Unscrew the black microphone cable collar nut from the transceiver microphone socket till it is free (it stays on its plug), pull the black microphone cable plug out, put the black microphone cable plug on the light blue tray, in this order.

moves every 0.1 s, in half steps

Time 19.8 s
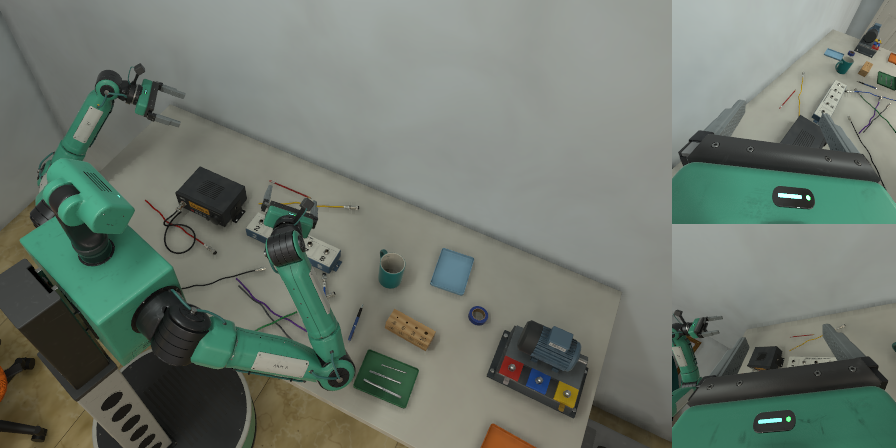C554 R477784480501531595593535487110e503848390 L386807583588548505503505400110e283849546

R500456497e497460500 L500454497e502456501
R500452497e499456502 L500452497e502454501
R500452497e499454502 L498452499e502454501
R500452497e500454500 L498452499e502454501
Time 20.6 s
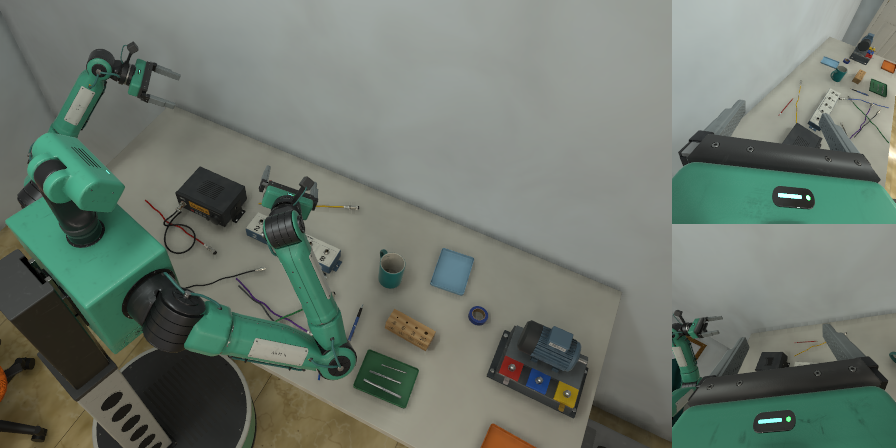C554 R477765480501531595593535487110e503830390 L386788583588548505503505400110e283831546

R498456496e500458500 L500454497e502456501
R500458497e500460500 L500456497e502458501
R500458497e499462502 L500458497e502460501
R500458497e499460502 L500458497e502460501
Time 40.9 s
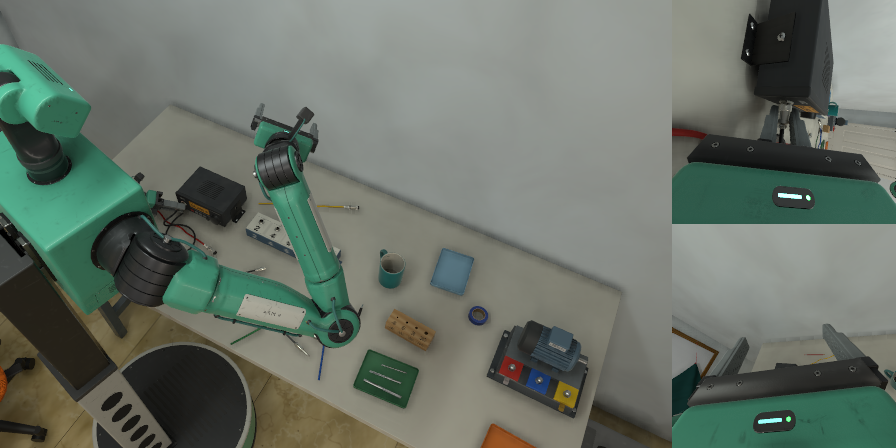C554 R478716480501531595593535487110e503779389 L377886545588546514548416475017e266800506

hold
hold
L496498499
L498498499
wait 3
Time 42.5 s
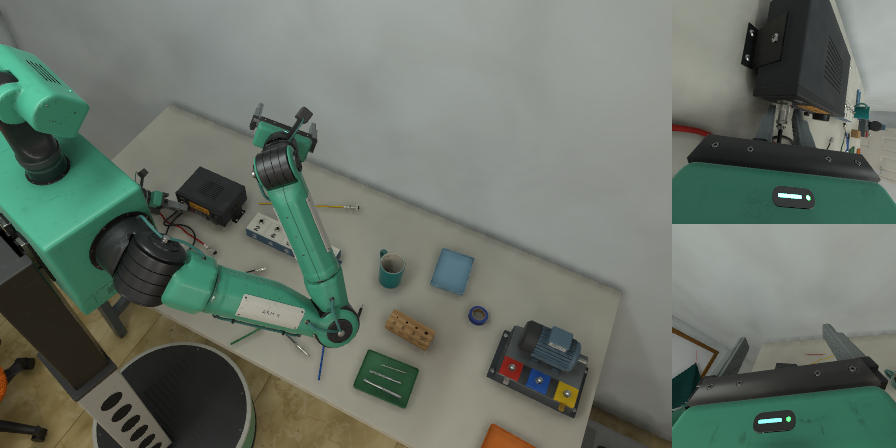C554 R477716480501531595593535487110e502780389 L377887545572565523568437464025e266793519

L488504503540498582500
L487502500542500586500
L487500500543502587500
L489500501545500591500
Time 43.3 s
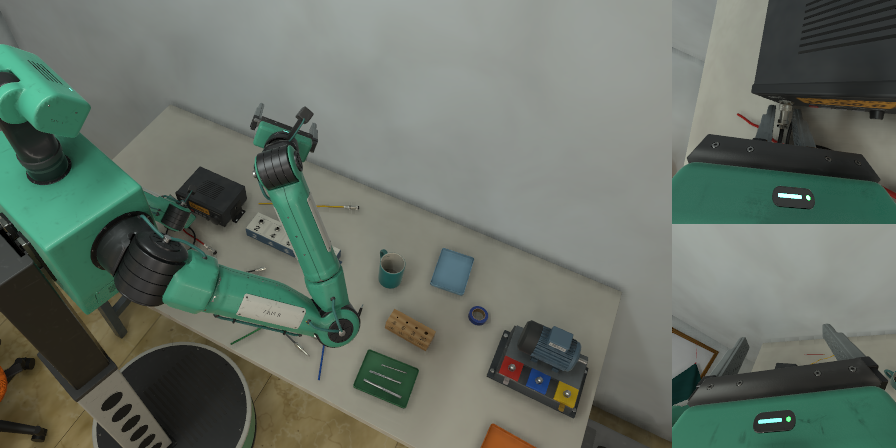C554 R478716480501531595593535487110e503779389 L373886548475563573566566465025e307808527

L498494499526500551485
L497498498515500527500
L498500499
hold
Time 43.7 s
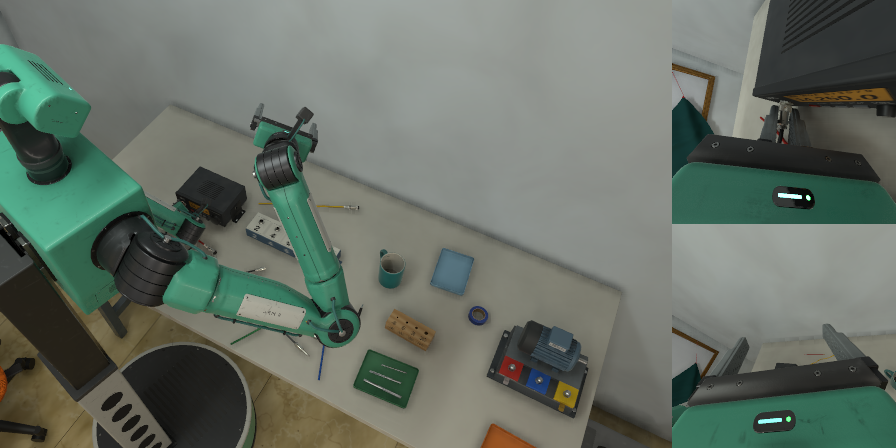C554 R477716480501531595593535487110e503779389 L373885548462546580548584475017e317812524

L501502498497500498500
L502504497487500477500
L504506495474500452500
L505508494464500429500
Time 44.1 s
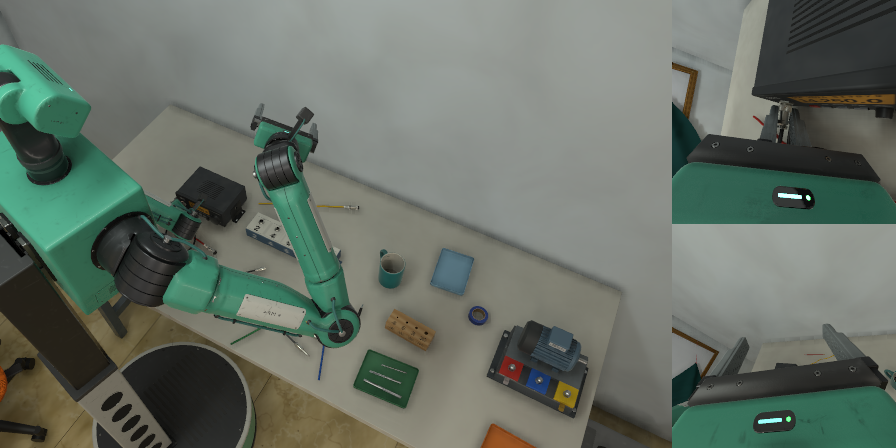C554 R478716480501531595593535488110e502779389 L373886548470558576560573468017e310810526

L508506493457500416500
L509504492452500409500
L509502492450498408500
L510500490453498410500
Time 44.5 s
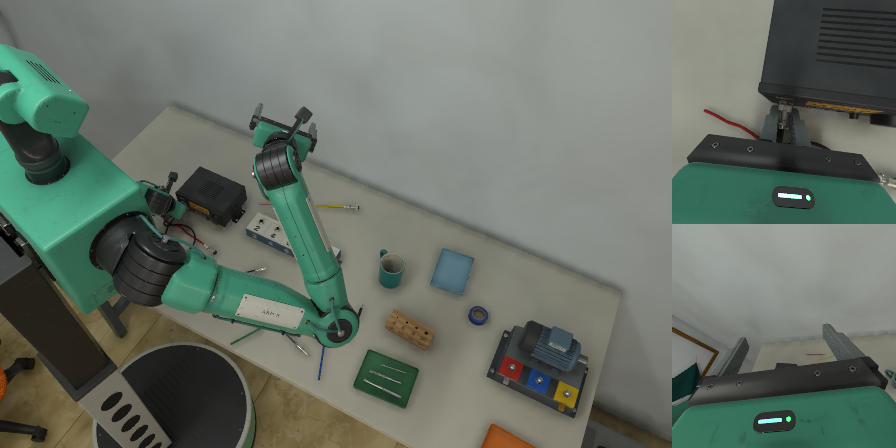C554 R477716480501531595593535488110e502780389 L374887547517585551588510453017e284796531

L509498492455498411500
L511496493457498416500
L511494493458498421500
L508494493460498428500
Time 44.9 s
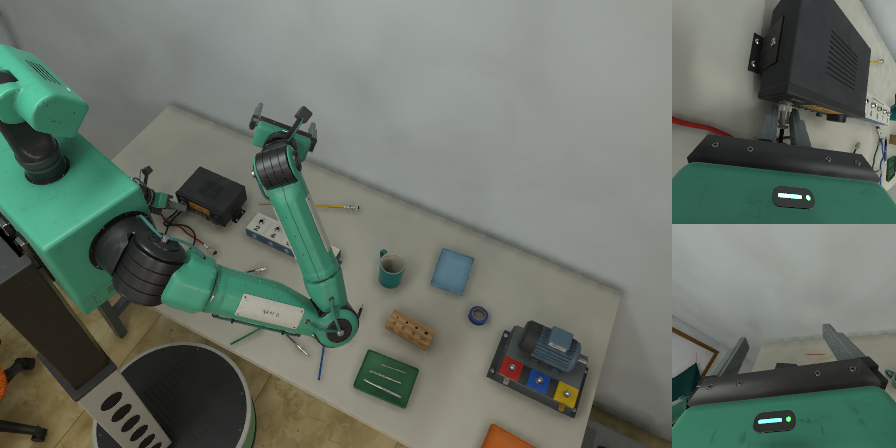C554 R477716480501531595593535488110e502780389 L376887546567570525573444461017e268790523

L503496492465498434500
L499498494474498452500e505552415
L498500496486498476500
hold
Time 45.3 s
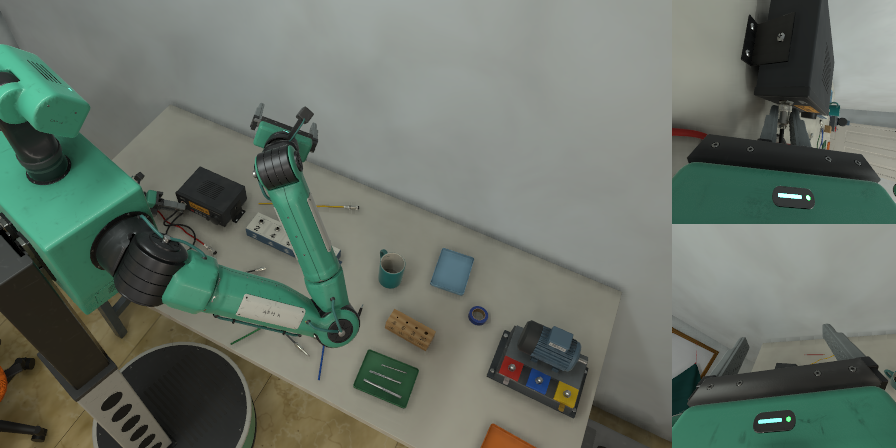C554 R478716480501531595593535487110e503779389 L377886545588546514548416474017e266800506

L498502496
hold
L497502498500500500510
L495502496500500500508
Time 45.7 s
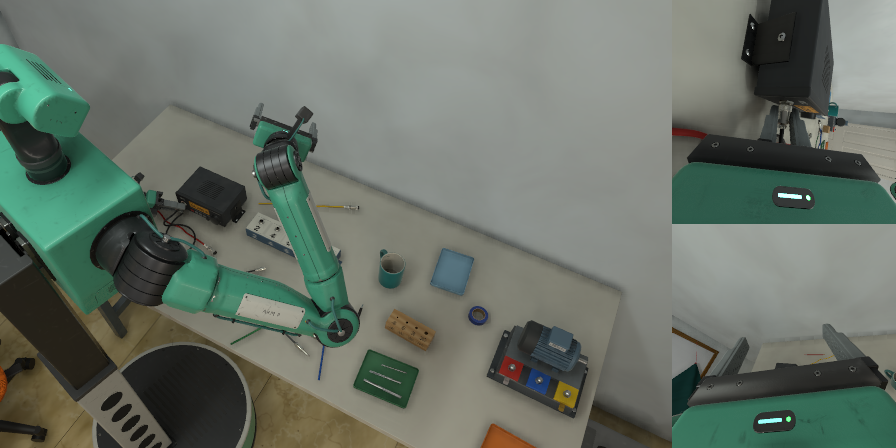C554 R477716480501531595593535487110e503780389 L377886545588546514548416475025e266800505

L497500498
hold
L500500500506500515500
L502502501521500544500
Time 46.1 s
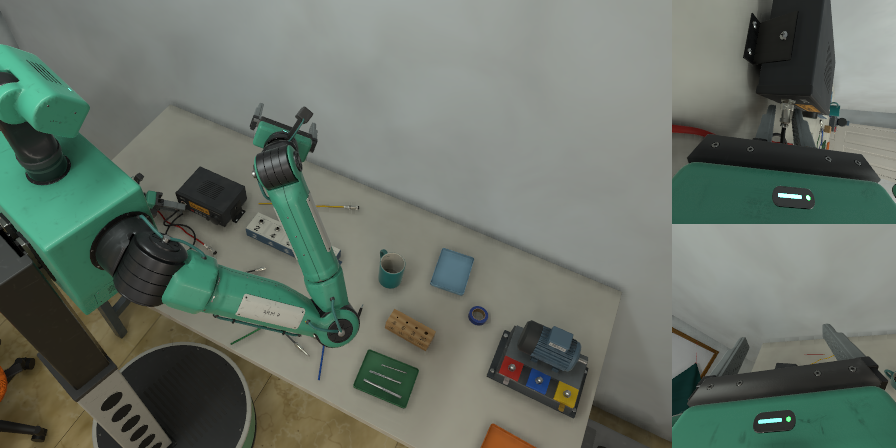C554 R477716480501531595593535487110e502780389 L377887545586549515551418474025e266799507

L500502503535500566500e512438618
L495500503541498575500e538446621
L489504501541498580500e560476592
L487502500542500586500e575514556
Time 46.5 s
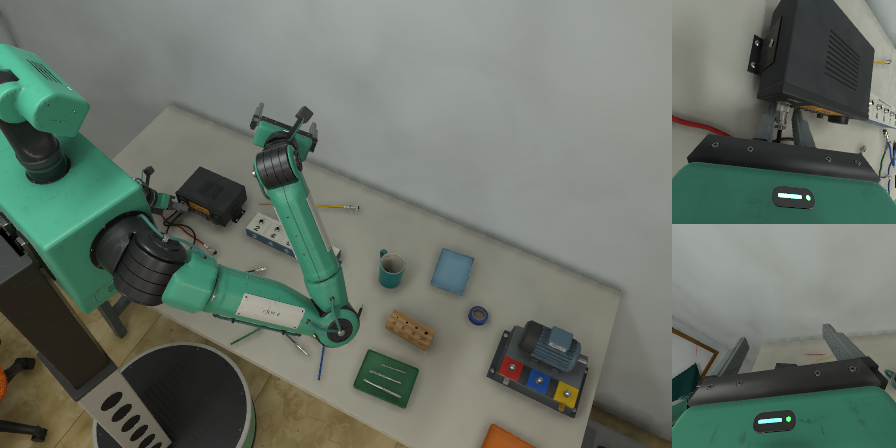C554 R477716480501531595593535487110e502779389 L376887546553578534582463457025e272790528

L487500500542500589500
L489500501545500591500
L492498504547500595500
L493496502546500594500
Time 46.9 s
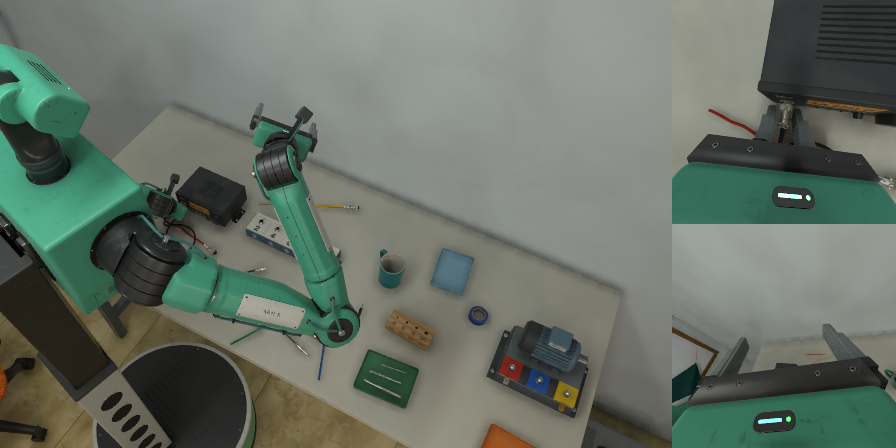C554 R477716480501531595593535487110e503779389 L373887547499579561583534456025e292802530

L494494501545498589500
L497494500537498572500
L498496499528498552485
L497498498515498530500
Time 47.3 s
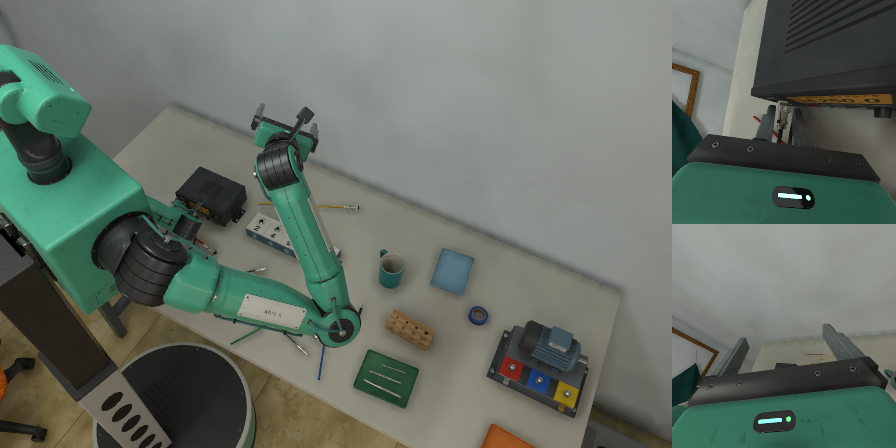C554 R478716480501531595593535487110e503779389 L373886548464550579552581473020e315811525

hold
hold
hold
L502504497489500479500
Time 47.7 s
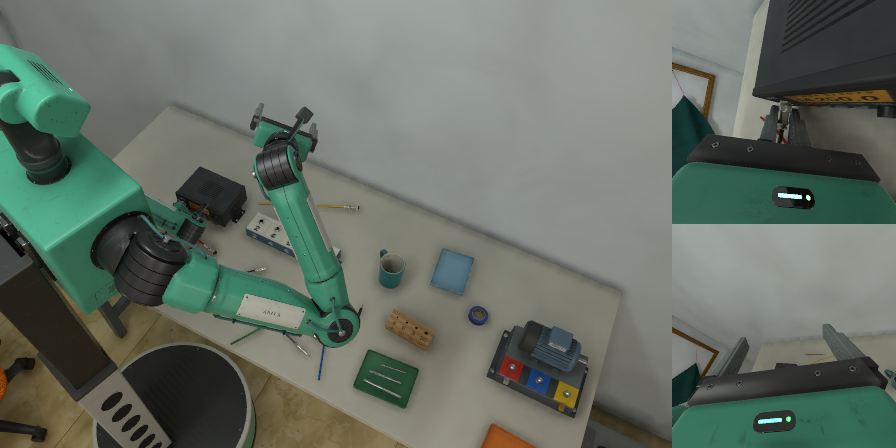C554 R477716480501531595593535487110e503779389 L373885548461546580548584475017e317812524

L504504495477500454500
L505506494465502432500
L508506493457500416500
L509504492455500409500
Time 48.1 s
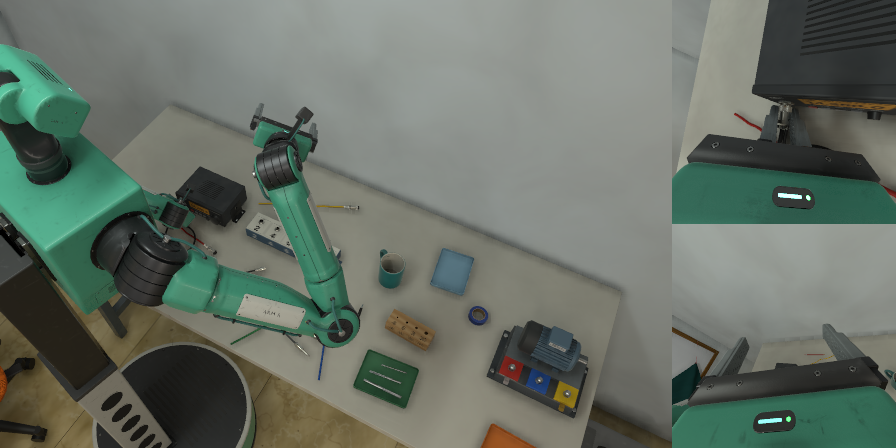C554 R477716480501531595593535488110e503780389 L373887548489575566578548459017e298805529

L510502490453500407500
L510500490453498410500
L510496490454498413500
L509496492457498416500
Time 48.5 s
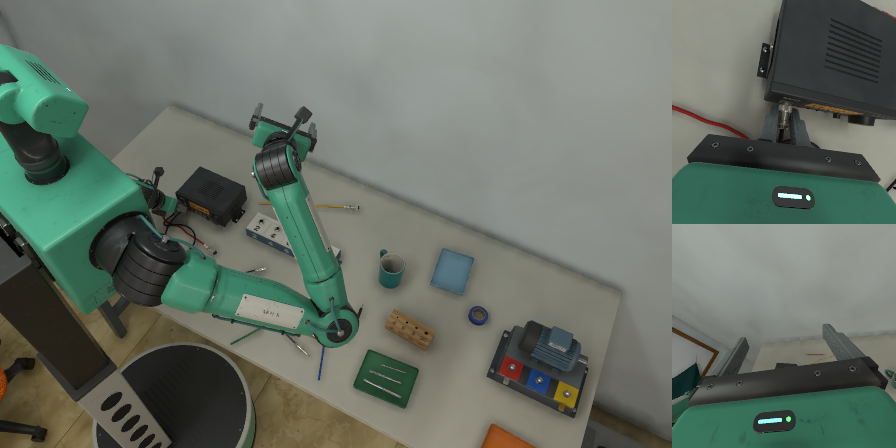C554 R477716480501531595593535488110e502780389 L375887546543582538586476454017e275790531

L509494492459498420500
L506494492461500426500
L503494492465500434500
L499496494471498449500e503552411
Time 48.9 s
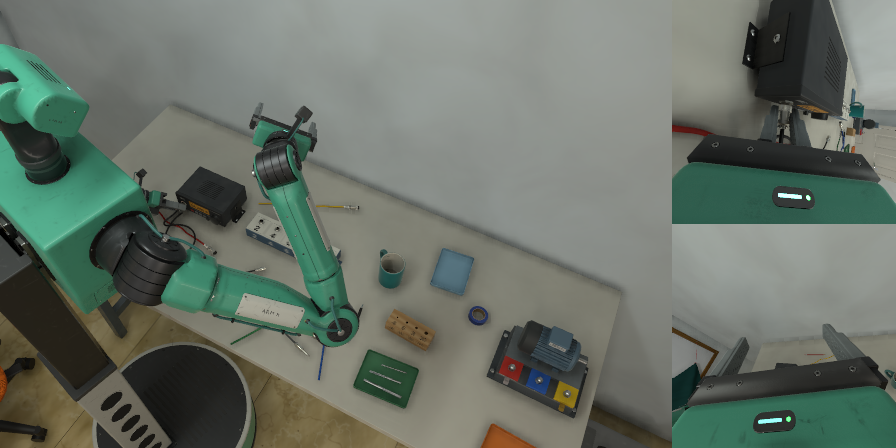C554 R477716480501531595593535487110e503780389 L377887545582555517557424469017e265797510

L498498496485498473500
hold
hold
L495502496499500502510
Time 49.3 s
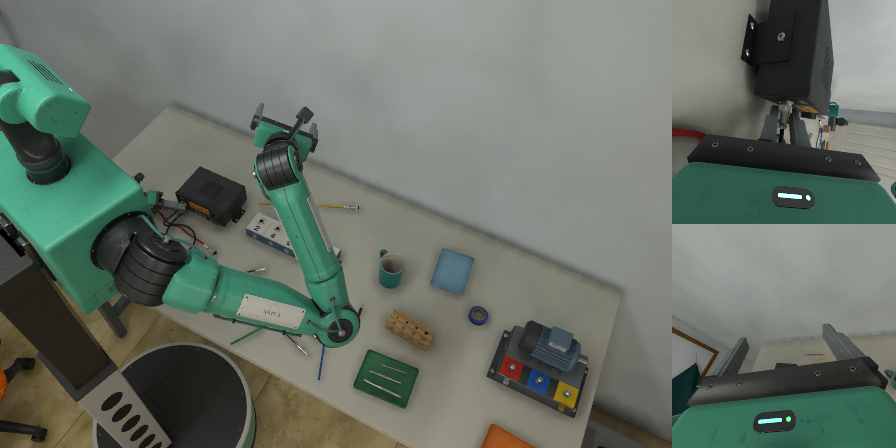C554 R477716480501531595593535487110e503779389 L377886545588546514548416474017e266800505

L495502496499500502508
hold
hold
hold
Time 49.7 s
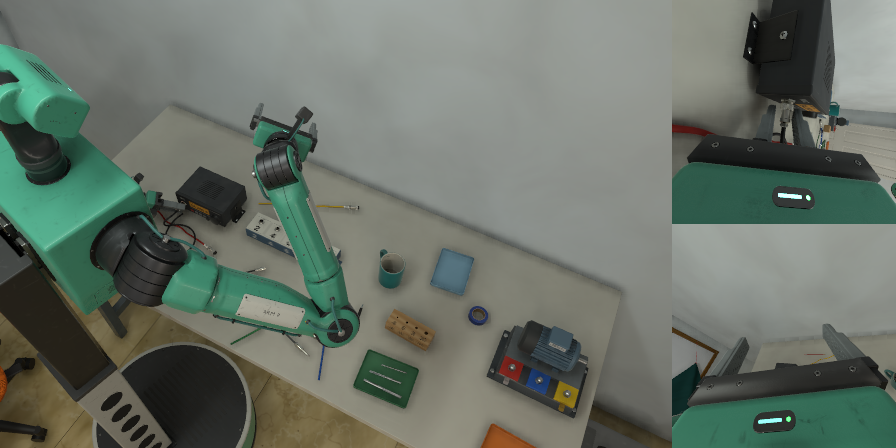C554 R477716480501531595593535487110e503780389 L377887544587546514548416475025e266800505

L500500500512500524500
L503502502529500553500
L500500503540500572500e523436630
L492502504541498578500
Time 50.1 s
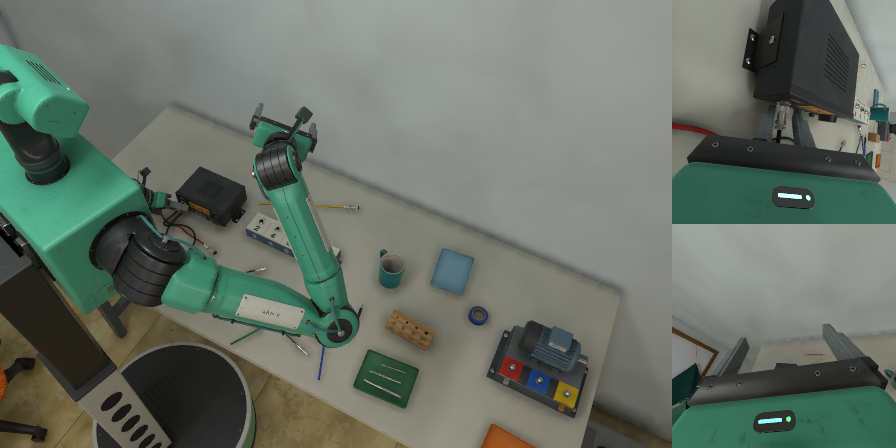C554 R477716480501531595593535487110e502780389 L377887545565571527575447460025e267792521

L486502502540498582500e567488580
L487500500542500586500e582528541
L490500497544500590500
L490500500546500594500
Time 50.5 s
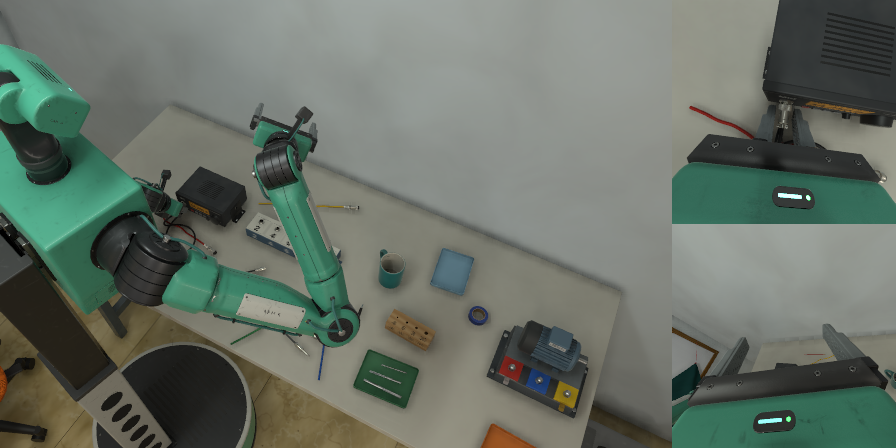C554 R477716480501531595593535487110e503779389 L374887547515584553588514454025e283795532

L492498504547500595500
L495496503547500593500
L496494502542498583500
L496494499534498564500
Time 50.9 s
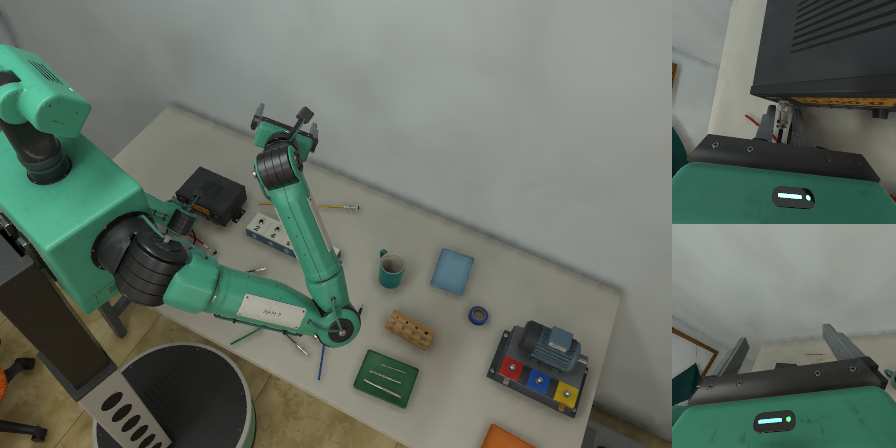C554 R478716480501531595593535487110e503779389 L373886548469557576559574469025e309809527

L497494498522498543485
L497498498511500521500
hold
L500502497
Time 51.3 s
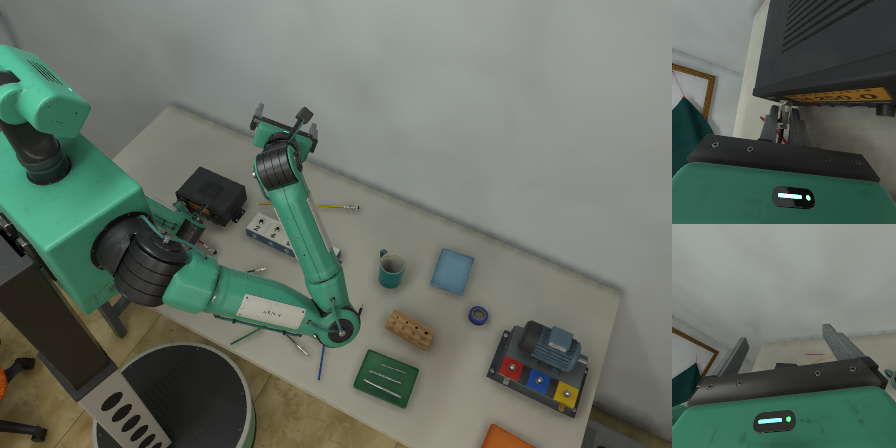C554 R477716480501531595593535487110e503779389 L373885548462546580548584475017e317812525

L501502496495500491500
L502504497483500469500
L504506495471500447500
L505508494461500426500
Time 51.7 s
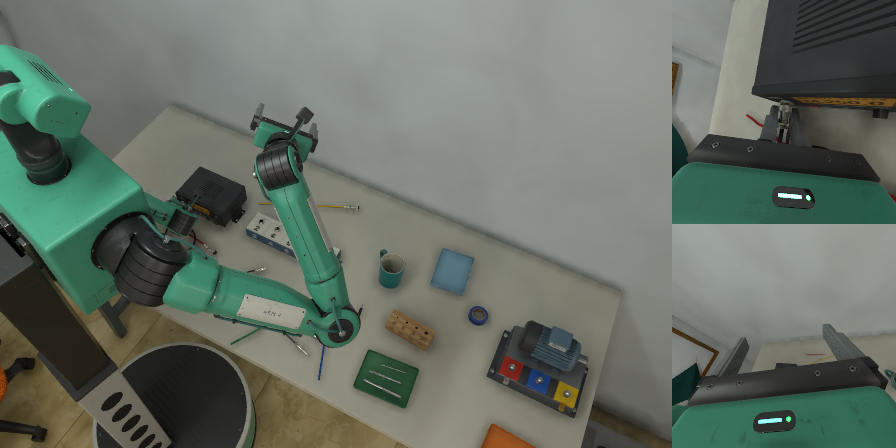C554 R477716480501531595593535488110e503780389 L373886548476565572568564464017e309809527

L508506493457500413500
L509504492453500407500
L510502490452498409500
L510500490453498410500
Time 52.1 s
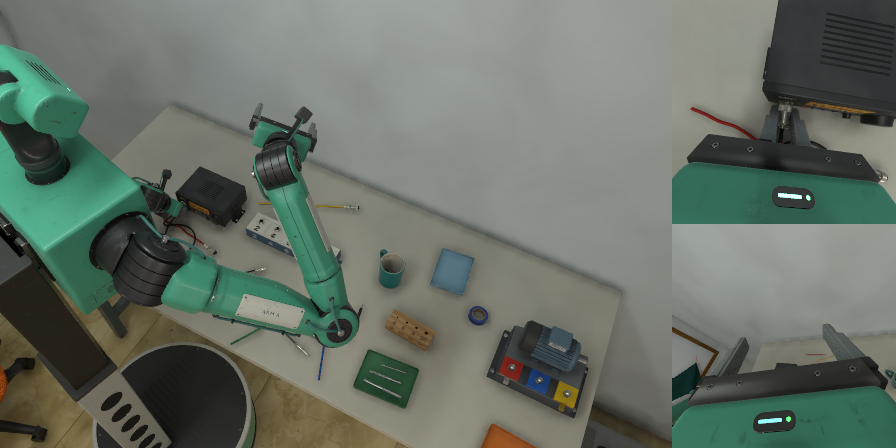C554 R477716480501531595593535488110e502780389 L375887547528585546588496453017e283795532

L510498490454498413500
L511496493456498420500
L511494493461498426500
L508496493465500432500
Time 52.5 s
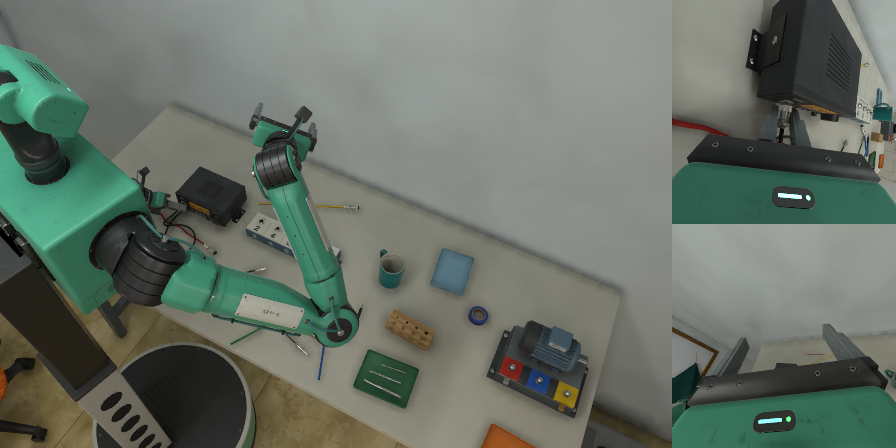C554 R477716480501531595593535488110e503780389 L376887545573565522568436464017e267791522

L505496494467500439500
L499498494475498455500
L498500496487498477500
L498502496
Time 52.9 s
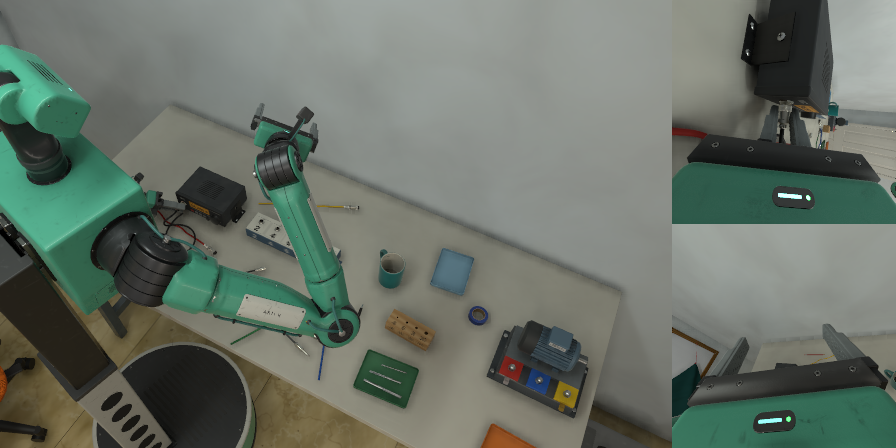C554 R478716480501531595593535487110e503779389 L377886545588545514548416474017e266801503

hold
hold
L498498499500500500500
hold
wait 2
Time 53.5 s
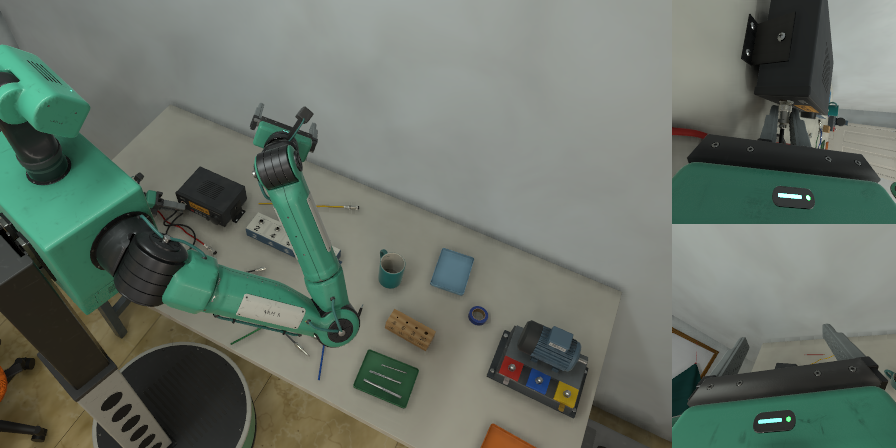C554 R477716480501531595593535487110e503780389 L377886545588546514548416474017e266801503

L497498498500500500510
L497498498500500500508
hold
hold
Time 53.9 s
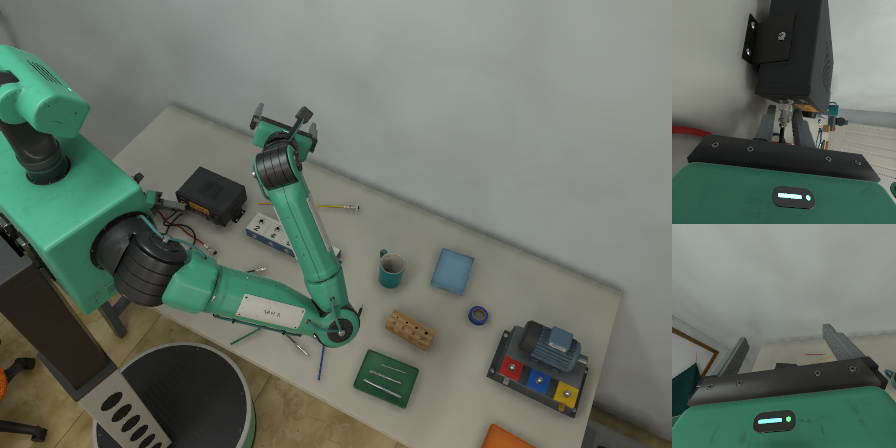C554 R477716480501531595593535487110e503779389 L377886545588546514548416474025e266801503

L500500500504500511500
L501504498517500536500
L502504501530500559500e508434623
L495502503537498570500e531436633
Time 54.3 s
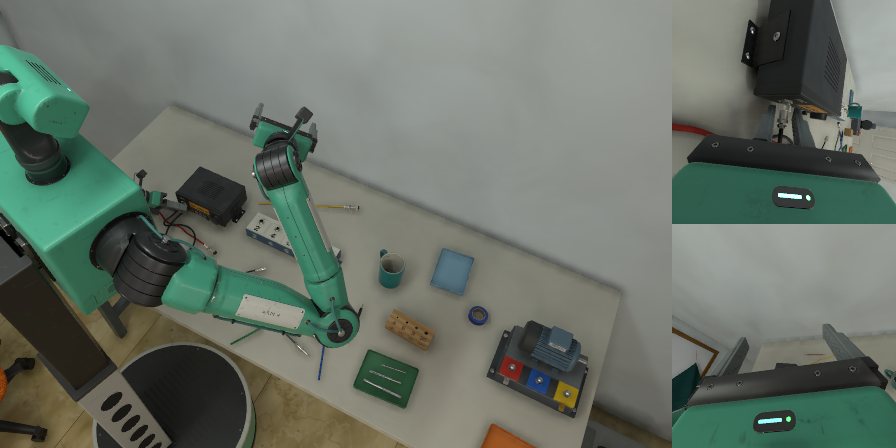C554 R477716480501531595593535487110e503780389 L377887545576562520565432465025e266794516

L488504503539498576500e551462606
L486502499540500582500e567500567
L488500499542500586500
L490500500544500590500
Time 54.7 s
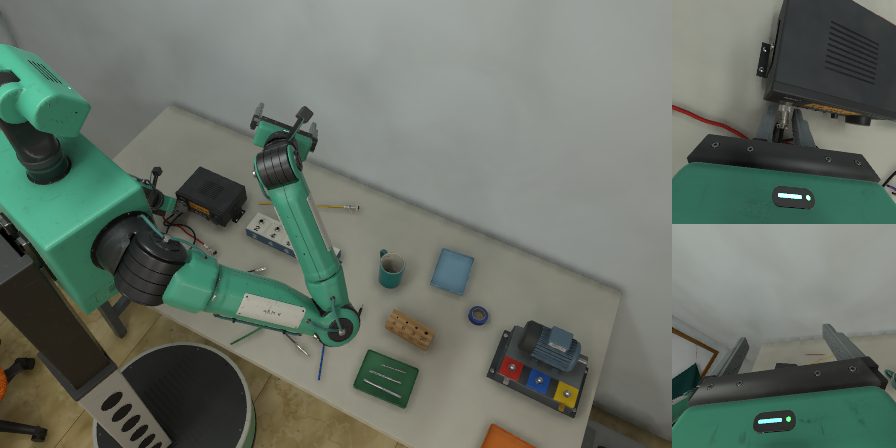C554 R477716480501531595593535487110e503779389 L375887546532584544588490454025e278792531

L492498501546500594500
L493496502547500595500
L493496502547498590500
L494494501541498578500
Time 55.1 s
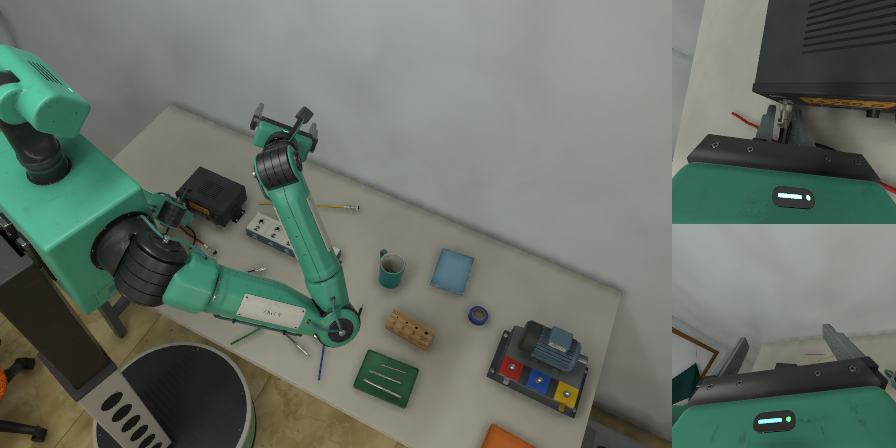C554 R478716480501531595593535487110e503779389 L373887547480568571571560462025e304807528

L498494499532498560500
L498496499520498539485
L498498499509500517500
hold
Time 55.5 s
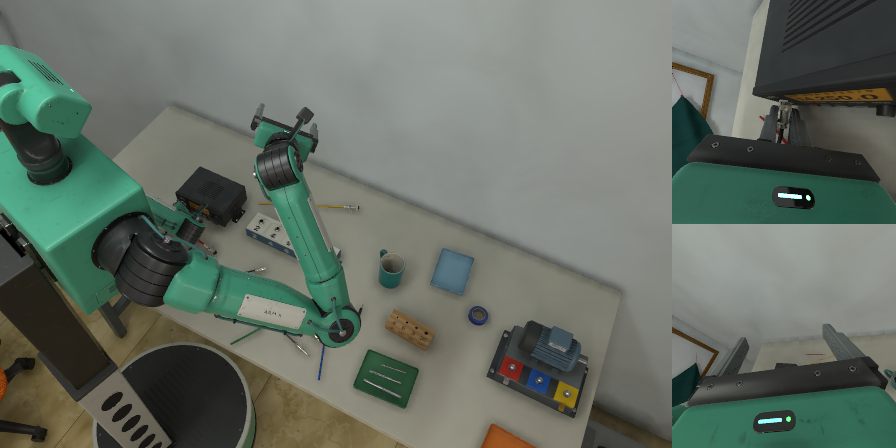C554 R478716480501531595593535487110e503779389 L373885548462546580548584475017e317812525

L500502497
L500502497493500489500
L501504496481500465500
L504506495470500441500
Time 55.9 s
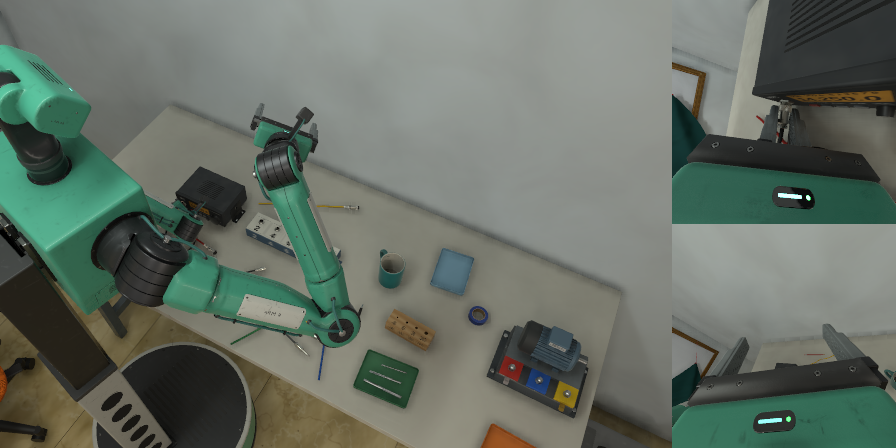C554 R478716480501531595593535488110e503779389 L373886548467554577557577471017e313810526

L505506494459500422500
L508506493455500411500
L509504492453498407500
L509500492452498409500
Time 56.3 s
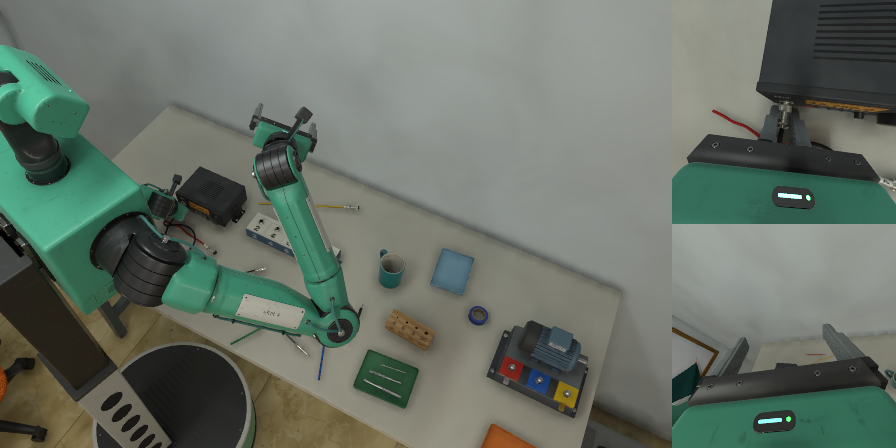C554 R477716480501531595593535488110e503780389 L374887547510583555587520454017e288798531

L509498492453498410500
L509496492455498414500
L509496492460498421500
L509494495463498428500
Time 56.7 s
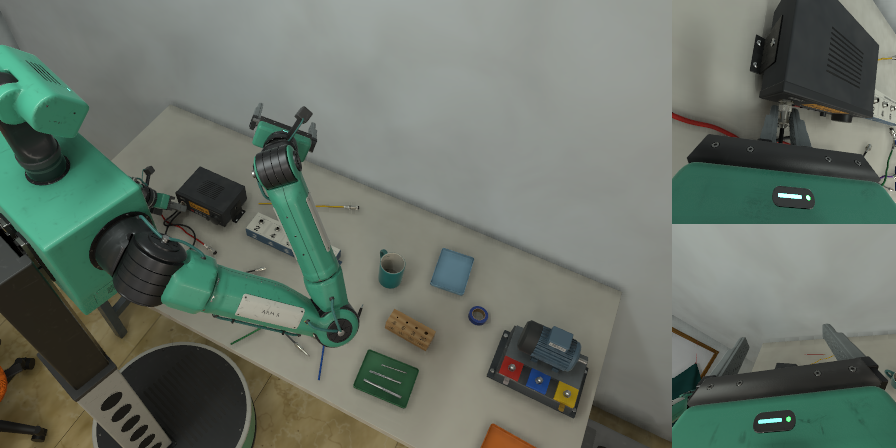C554 R477716480501531595593535488110e503780389 L376887546561574528577452459017e269789527

L505494494465498434500
L502496494467500441500
L498498496476498459500
hold
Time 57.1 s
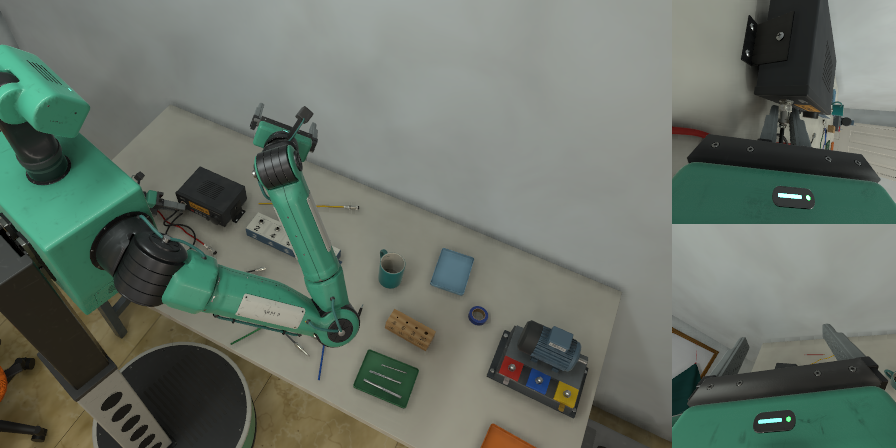C554 R478716480501531595593535487110e503780389 L377886545587547514549417474017e266801504

hold
hold
L498498499500500500500
hold
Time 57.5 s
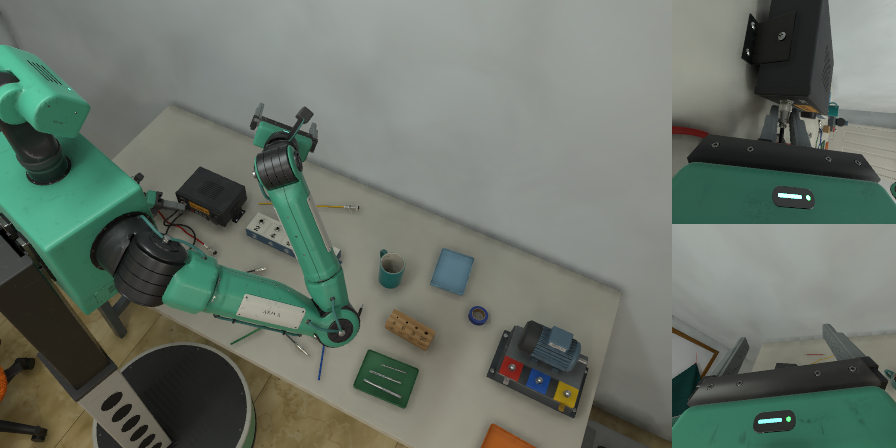C554 R477716480501531595593535487110e503780389 L377886545588546514548416475017e266801503

hold
hold
hold
L498498499
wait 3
L498498499500500500510
L498498499500500500508
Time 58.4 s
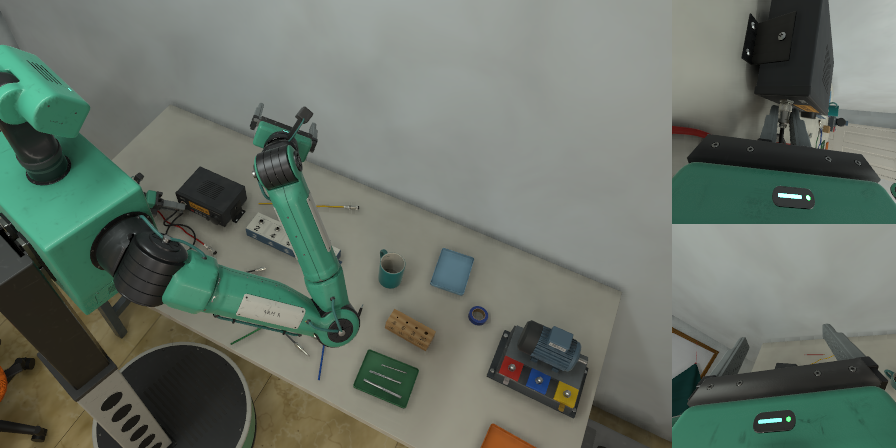C554 R477716480501531595593535487110e503780389 L377886545588546514548416475017e266801504

hold
hold
L500500497504500511500
L501504498519500538500
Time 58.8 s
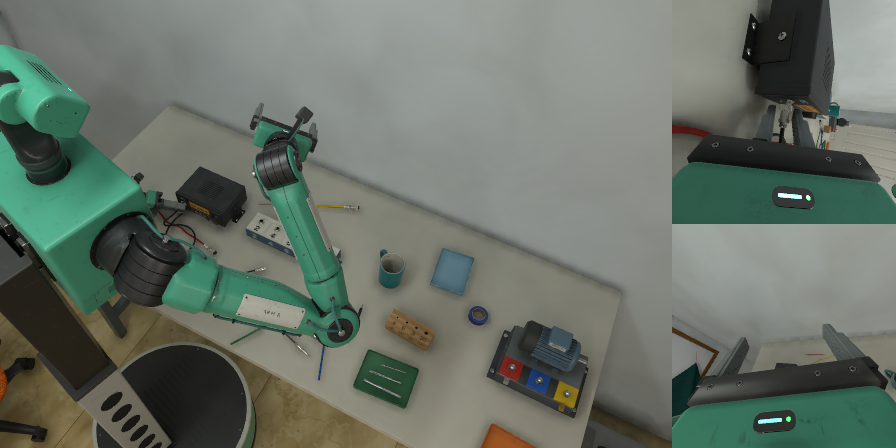C554 R477716480501531595593535487110e503780389 L377886544586548514550418474025e265800505

L502502501533500561500e510434627
L495502503539500574500e535436637
L486504502540500579500
L486502499540500585500
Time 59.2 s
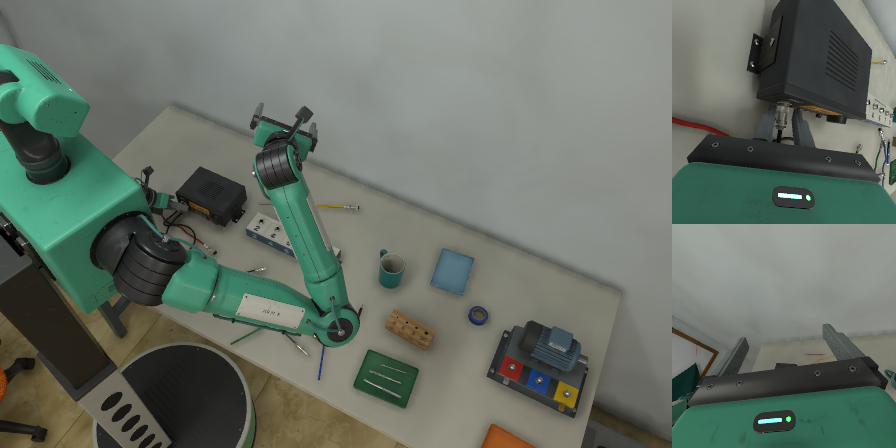C554 R477716480501531595593535487110e503780389 L376887546555577532581460458025e271789528

L488500499543500587500
L490500500545500591500
L492498501547500595500
L493496502546500594500
